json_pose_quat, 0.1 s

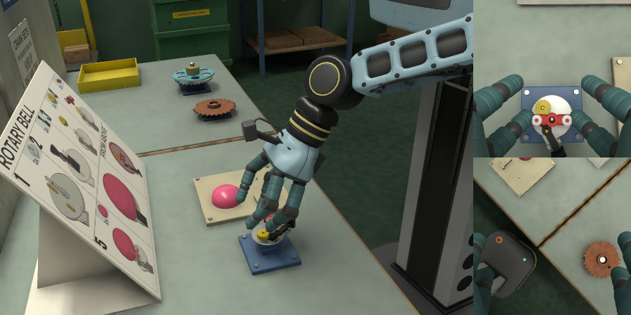R 359 -218 336, 34 27 -90, 62 -79 0, 112, tips 19 -66 131, 19 66 131, -19 66 131, -19 -66 131. L 564 209 88, 53 -10 -85, -18 -98 0, 50, tips 19 33 131, 19 -33 131, -19 -25 131, -19 25 131. Base. Camera 782 702 480, -31 -82 -48, -92 39 -6
{"right": {"position": [0.359, -0.218, 0.336], "rotation": [0.073, -0.921, -0.319, -0.210], "gripper": 0.112, "thumb": [0.019, -0.066, 0.131], "index": [0.019, 0.066, 0.131], "middle": [-0.019, 0.066, 0.131], "ring": [-0.019, -0.066, 0.131]}, "left": {"position": [0.564, 0.209, 0.088], "rotation": [0.027, 0.957, -0.086, 0.277], "gripper": 0.050, "thumb": [0.019, 0.033, 0.131], "index": [0.019, -0.033, 0.131], "middle": [-0.019, -0.025, 0.131], "ring": [-0.019, 0.025, 0.131]}, "base": [0.000, 0.000, 0.000]}

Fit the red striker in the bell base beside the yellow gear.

{"left": {"position": [0.564, 0.209, 0.081], "gripper": 0.049, "thumb": [0.019, 0.034, 0.131], "middle": [-0.019, -0.013, 0.128], "ring": [-0.019, 0.013, 0.128]}}
